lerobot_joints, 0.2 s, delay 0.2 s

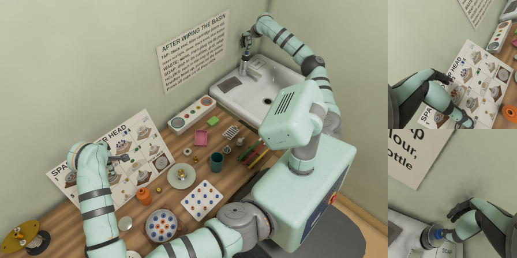R joints 84 75 -47 58 96 -86 47, 667 -507 234, 0 0 -100, 94 -34 0, 25, tips 13 21 104, 20 58 105, 5 58 105. L joints 73 99 -32 99 130 -90 32, 520 381 314, 0 0 -100, -94 34 0, 81, tips 13 10 103, 18 -89 104, 3 -90 105. Torso joints 166. Base. Camera 46 420 968, 46 -39 -80, -69 -73 -4
{"right_j1.pos": 83.6, "right_j2.pos": 75.0, "right_j3.pos": -47.1, "right_j4.pos": 58.2, "right_j5.pos": 95.6, "right_j6.pos": -85.5, "right_j7.pos": 46.8, "right_grip.pos": 31, "right_thumb_x.pos": 13.0, "right_thumb_y.pos": 20.5, "right_thumb_z.pos": 104.2, "right_index_x.pos": 20.1, "right_index_y.pos": 57.8, "right_index_z.pos": 105.1, "right_middle_x.pos": 5.2, "right_middle_y.pos": 58.2, "right_middle_z.pos": 105.4, "left_j1.pos": 73.0, "left_j2.pos": 98.9, "left_j3.pos": -32.5, "left_j4.pos": 98.8, "left_j5.pos": 129.7, "left_j6.pos": -89.6, "left_j7.pos": 32.4, "left_grip.pos": 100, "left_thumb_x.pos": 12.7, "left_thumb_y.pos": 10.3, "left_thumb_z.pos": 103.3, "left_index_x.pos": 17.8, "left_index_y.pos": -89.0, "left_index_z.pos": 104.3, "left_middle_x.pos": 3.4, "left_middle_y.pos": -89.5, "left_middle_z.pos": 105.3, "t1.pos": 166.1, "forward.pos": 0.0, "left.pos": 0.0, "turn_left.pos": 0.0}

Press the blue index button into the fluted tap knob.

{"right_j1.pos": 82.2, "right_j2.pos": 74.2, "right_j3.pos": -47.2, "right_j4.pos": 57.2, "right_j5.pos": 94.6, "right_j6.pos": -83.4, "right_j7.pos": 45.6, "right_grip.pos": 31, "right_thumb_x.pos": 12.9, "right_thumb_y.pos": 19.5, "right_thumb_z.pos": 104.3, "right_index_x.pos": 20.1, "right_index_y.pos": 57.7, "right_index_z.pos": 105.1, "right_middle_x.pos": 5.3, "right_middle_y.pos": 58.6, "right_middle_z.pos": 105.3, "left_j1.pos": 73.7, "left_j2.pos": 97.9, "left_j3.pos": -32.8, "left_j4.pos": 98.3, "left_j5.pos": 129.3, "left_j6.pos": -90.5, "left_j7.pos": 32.9, "left_grip.pos": 100, "left_thumb_x.pos": 12.7, "left_thumb_y.pos": 10.3, "left_thumb_z.pos": 103.3, "left_index_x.pos": 17.8, "left_index_y.pos": -89.0, "left_index_z.pos": 104.3, "left_middle_x.pos": 3.4, "left_middle_y.pos": -89.5, "left_middle_z.pos": 105.2, "t1.pos": 165.6, "forward.pos": -0.1, "left.pos": 0.1, "turn_left.pos": 0.0}
